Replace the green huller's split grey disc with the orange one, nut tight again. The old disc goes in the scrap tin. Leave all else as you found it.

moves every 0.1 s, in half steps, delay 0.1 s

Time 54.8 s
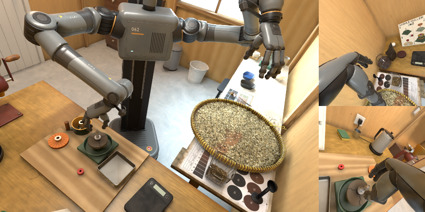C542 R458668381500600500402500480038t517520623i526574625m506574625r487540566e410580409 L596573390500600501480499598096t517513622i529394623m506393625r482393621e625577480

R500548502
R500546500
R500542500
R500536500
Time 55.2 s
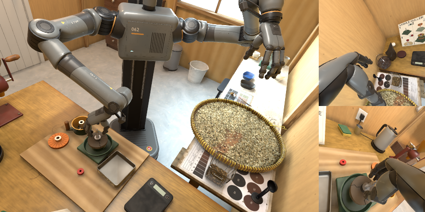C542 R458678381500600500402500480038t517520623i526574625m506574625r487540566e412585407 L596573390500600501480499598096t517513622i529394623m506393625r482393621e625577480

R500528500
R498520500
R500510502
hold
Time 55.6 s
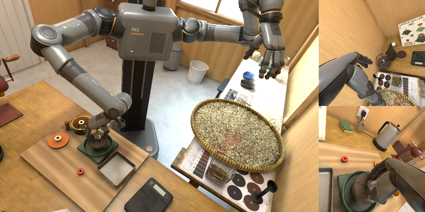C542 R458684381500600500402500480038t517520623i526574625m506574625r487540566e413588407 L596573390500600501480499598096t517513622i529394623m506393625r482393621e625577480

R500500500
Rt500502500i500496500m500497500
Rt500508500i499491500m500491500
Rt500511500i499488500m500488500
Rt500510501i499493500m500494500
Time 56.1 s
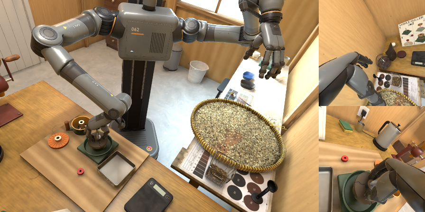C542 R458684381500600500402500480027t517524623i525568625m506568625r487540566e413588407 L596573390500600501480499598096t517513622i529394623m506393625r482393621e625577480

Rt500503500m500499499
Rt501509497i499493498m500494497r500500499
Rt502518493i499488496m500489495r500500497
Rt502520493i499487496m500488496
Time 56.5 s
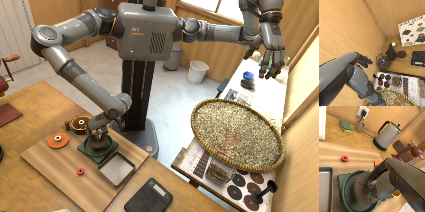C542 R458684381500600500402500480019t517529623i525563625m506565624r487540565e413588407 L596573390500600501480499598096t517513622i529394623m506393625r482393621e625577480

Rt502521493i499487496m500488496r500500497
Rr500500497
Rr500500497
Rr500500497
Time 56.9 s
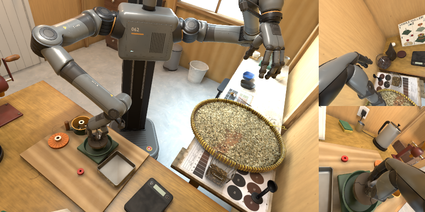C542 R458684381500600500402500480018t517529623i525563625m506564625r487540561e413588407 L596573390500600501480499598096t517513622i529394623m506393625r482393621e625577480

hold
Rr500501497
hold
R500486502
R500466502r500501499
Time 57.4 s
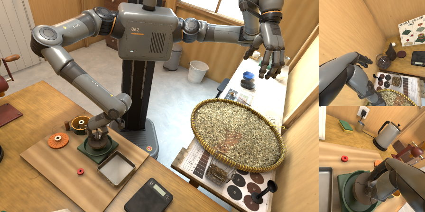C542 R458684381500600500402500480018t517529623i525563625m506564625r487541558e413588407 L596573390500600501480499598096t517513622i529394623m506393625r482393621e625577480

R502444500t502523492i499487495m500488495
R500432500r500501499
R500426502t503526491i499486495m500486494
R500424500t503529489i499484495m500485494
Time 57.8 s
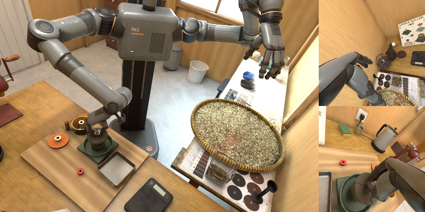C542 R458672381500600500402500480018t516529623i525562625m506564625r486542557e410581409 L596573390500600501480499598096t517513622i529394623m506393625r482393621e625577480

R508428492t503522492i499488496m500488495
R523432477t503521493i499489496
R541454459t503522492
R558490442t504525491i499487495m500487494
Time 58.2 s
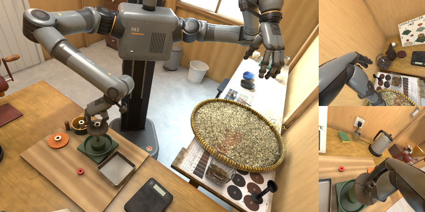C542 R461657378500600500402500480018t516529623i525562625m506564625r486543557e412576408 L596573391500600501480499598096t517513622i529394623m506393625r482393621e625577480

R568524434t504529489i499485495m500485494e575520462
R568544434t504530488i499484494m500484493
R562556438
R554568444
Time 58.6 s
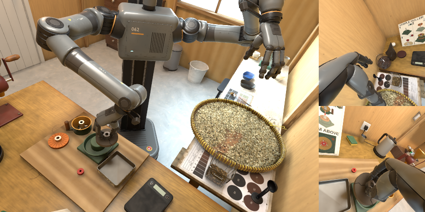C542 R475663364499600501402500480017t516529623i525562625m506564625r486543557e429582401 L597573390500600501480499598096t517513622i529394623m506393625r482393621e625577480

R547578453
R539586463t504528489i499485494m500485493
R525580473
R514564486t504526490i499486495m500486494
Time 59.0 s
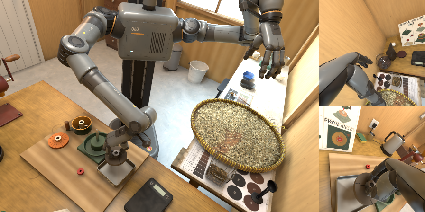C542 R484679354499600501402500480017t516529623i525562625m506564625r486543557e443594399 L596573390500600501480499598096t517513622i529394623m506393625r482393621e625577480

R504540496
hold
hold
hold
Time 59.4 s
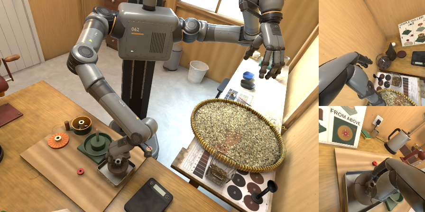C542 R485686353499600500402500480017t516529623i525562625m506564625r486543557e445597399 L596573390500600501480499598096t517513622i529394623m506393625r482393621e625577480

R500500500
R498508498
R494524498
R494534500
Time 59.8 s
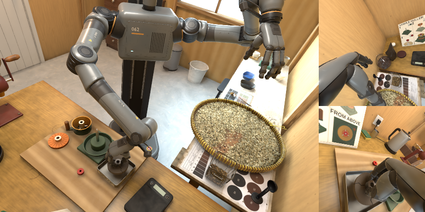C542 R485688353500600500402500480017t516529623i525562625m506564625r486543557e445598400 L596573390500600501480499598096t517513622i529394623m506393625r482393621e625577480

R496538502
R500532500
R500526500
R500516500t502514496i499493498m500493497
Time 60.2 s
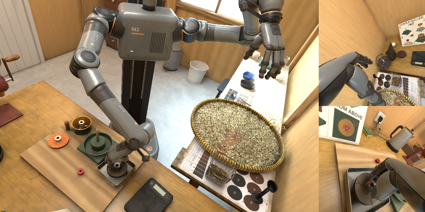C542 R485695353500600500402500480017t516529623i525562625m506564625r486543557e448602400 L596573390500600501480499598096t517513622i529394623m506393625r482393621e625577480

Rt501500500i500499500m500499500
R500502502t500499500i500501500m500501500
Rt500499500i500501500m500502500
Rt500499500i500502500m500502500
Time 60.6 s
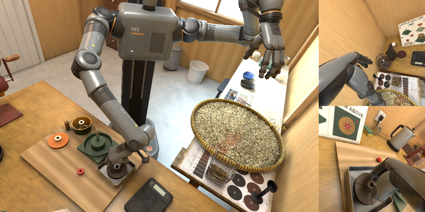C542 R484697353500600500402500480021t516527623i525563625m506565625r486543557e448603401 L596573390500600501481499598096t517513622i529394623m506393625r482393621e625577480

Rt500498500i500503500m500503500
Rt500492500i501510500m500508500r500499504
Rt500490500i501515499m500510500r500498506
Rt500493500i501514499r500498507
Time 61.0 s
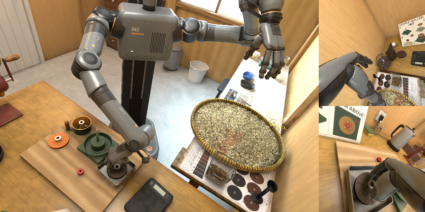C542 R485697353500600500402500480032t516522623i526570625m506571625r487542559e448603401 L596573390500600501480499598096t517513622i529394623m506393625r482393621e625577480

Ri501506499r500499505
Ri500499500r500500504
hold
hold
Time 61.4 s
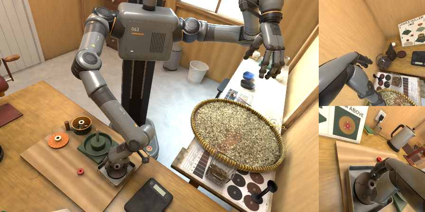C542 R485697353500600500402500480043t516517623i526577624m506577625r487540566e448603401 L596573390500600501480499598096t517513622i529394623m506393625r482393621e625577480

Rr500500501
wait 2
R500476500
R494450502t501503500i500498500m500497499
R474432511t501504500i500499500
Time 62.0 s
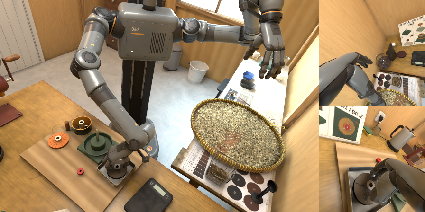C542 R484692353500600500402500480042t516517623i526577624m506576625r487540567e446600400 L597573390500600501480499598096t517513622i529394623m506393625r482393621e625577480

R449430522t501514498i500494499m500493498r500500498
R427438530t500501500i500500501m500499500r500499500
R415450537t501510498i500494499m500495499r500500499
R409462541t500494501i500501500m500503501r500500501
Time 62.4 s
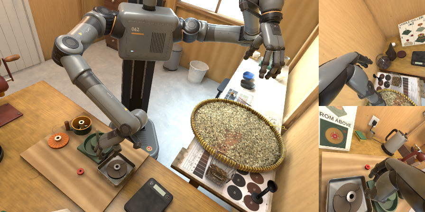C542 R470679359500600499402500480031t517525623i526573624m506572624r487540566e428588401 L596573390500600501481499598096t517513622i529394623m506393625r482393621e625577480

R407470543i500501500
R405474543
R403480541
R401486541
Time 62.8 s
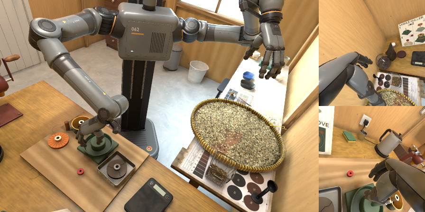C542 R450673368500600499402500480037t517520623i526574624m506574624r487540567e409580409 L596573390500600501481499598096t517513622i529394623m506393625r482393621e625577480

R403492543
R403500543
R403508543
R407520543
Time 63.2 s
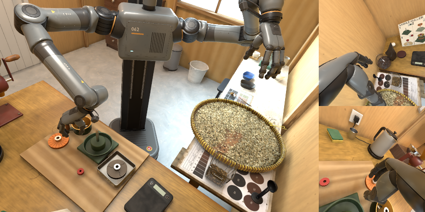C542 R430673377500600500402500480038t517520623i526574624m506574624r487540567e394576422 L596573390500600501481499598096t517513622i529394623m506393625r482393621e625577480

R411532541
R423552532
R439566526
R464564515
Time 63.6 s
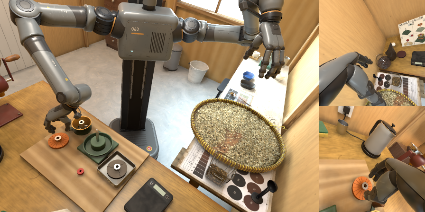C542 R413683385500600500402500480038t517520623i526574624m506574624r487540567e387577431 L596573391500600501481499598096t517513622i529394623m506393625r482393621e625577480

R484550506
R496526502
R500508502
hold
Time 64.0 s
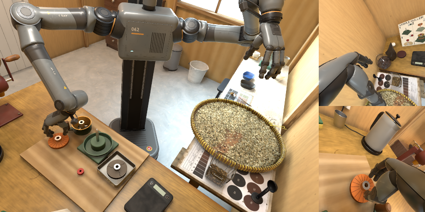C542 R411690385500600500402500480038t517520623i526574624m506574624r487540567e388580429 L596573390500600501480499598096t517513622i529394623m506393625r482393621e625577480

hold
R498518496
R496534492
R496536494e513516482
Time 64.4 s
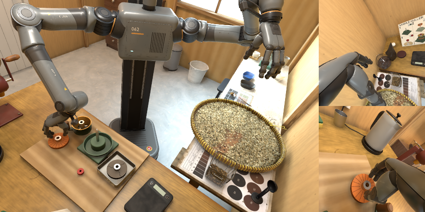C542 R410694385500600500402500480038t517520623i526574624m506574624r487540567e389582427 L596573390500600501480499598096t517513622i529394623m506393625r482393621e625577480

R498528498e511510484
R500514500
hold
hold
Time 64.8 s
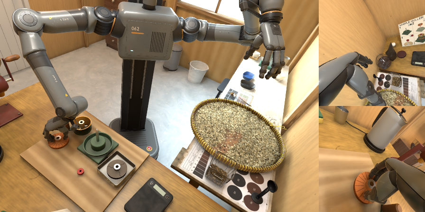C542 R410697385500600500402500480038t517520623i526574624m506574624r487540567e390583425 L596573390500600501480499598096t517513622i529394623m506393625r482393621e625577481

R500500500
Rt500503500i500498500m500498500
Rt500509500i499492500m500492500
Rt500512500i499489500m500489500
Rt500507500i499492500m500492500
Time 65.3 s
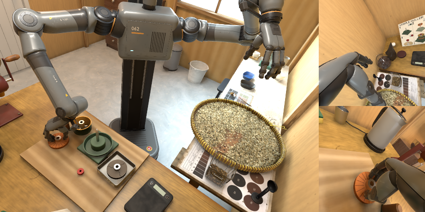C542 R410698384500600500402500480028t517525624i526569625m506569624r487540567e390583425 L596573390500600501480499598096t517513622i529394623m506393625r482393621e625577481

Rt500505498i500499499m500498499r500500499
Rt502516495i500495498m500495497r500500497
Rt503527489i499489496m500489494
Rt503526489i499487496m500488494r500500497
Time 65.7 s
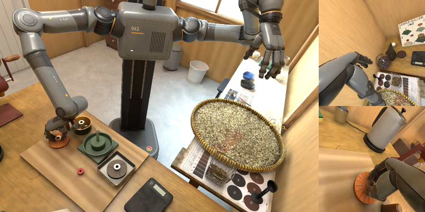C542 R410698385500600500402500480019t517531623i525566624m506567624r487540565e390583425 L596573390500600501480499598096t517513622i529394623m506393625r482393621e625577481

R500494500t503527489i499484495m500485494r500500497
R500472500r500500497
R504446498t502525490r500500497
R522420497t503526489r500500497
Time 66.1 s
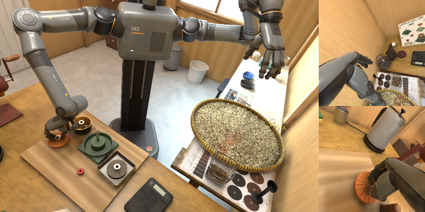C542 R410694384500600500402500480017t517532622i525566624m506566624r487540561e389580427 L596573390500600501480499598096t517513622i529394623m506393625r482393621e625577481

R540406499
R558406496r500501498
R570414496
R580422494
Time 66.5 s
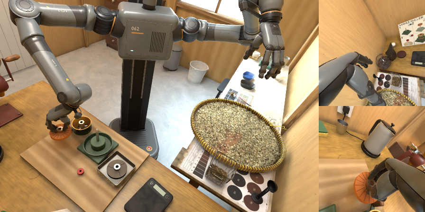C542 R420675384500600500402500480017t517532622i525566624m506566624r487541558e388573429 L596573391500600501480499598096t517513622i529394623m506393625r482393621e625577481

R586430493r500501499
R592438493
R598448493e550492448
R602462491e560496442
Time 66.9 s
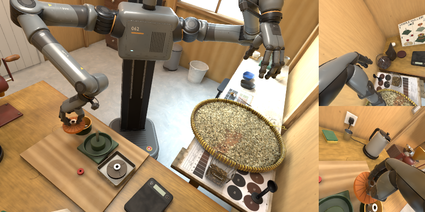C542 R439660382500600500402500480017t517532622i525566624m506566624r487542557e396572421 L596573390500600501480499598096t517513622i529394623m506393625r482393621e625577481

R600478491e566506442
R574504494e555512454
R542524499
R516522502
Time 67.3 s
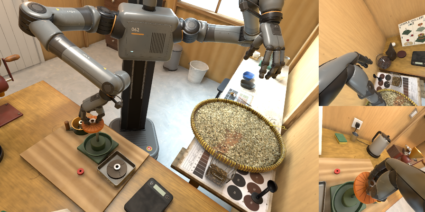C542 R457658381499600500402499480017t517532622i525566624m506566624r487542557e408574411 L597573390500600501480499598096t517513622i529394623m506393625r482393621e625577480

hold
hold
R500498500
hold
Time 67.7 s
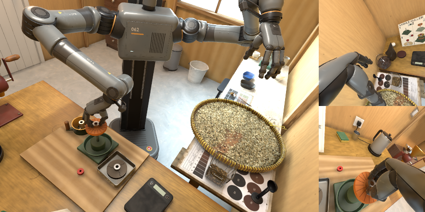C542 R458660381500600500402500480017t517532622i525566624m506566624r487542557e409575410 L596573390500600501481499598096t517513622i529394623m506393625r482393621e625577480

R500506500
R500512502
R500516502500508500500
R500516502500516500500
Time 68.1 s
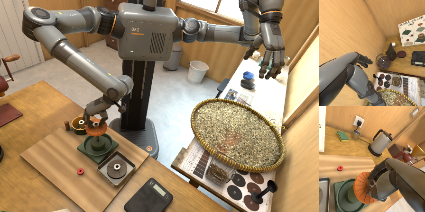C542 R458662381500600500402500481017t517532622i525566624m506566624r487542557e409576410 L596573390500600501481499598096t517513622i529394623m506393625r482393621e625577480

R500516500500520500500
R500514500500520500500
R500514500500522500500
R500516500500522500500
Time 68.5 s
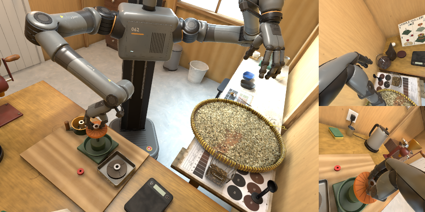C542 R458665381500600500400500495017t517532622i525566624m506566624r487542557e411579408 L596573390500600501480499598096t517513622i529394623m506393625r482393621e625577480

R500516500500522500500
R500514500500520500500
R498508500500512500500
R500502500
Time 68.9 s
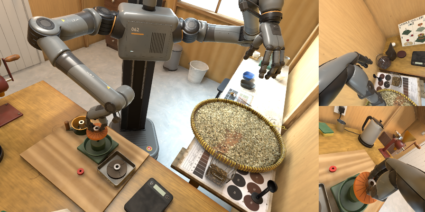C542 R458669381500600500401500511017t517532622i525566624m506566624r487542557e413582407 L596573390500600501480499598096t517513622i529394623m506393625r482393621e625577480

hold
hold
R500514500
R500532500
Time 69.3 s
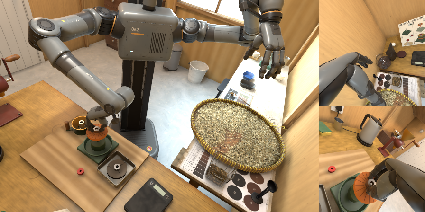C542 R458670381500600500401500511017t517532622i525566624m506566624r487542557e413583407 L596573390500600501480499598096t517513622i529394623m506393625r482393621e625577480

R500542502
R500544502
R500540500
R500534500
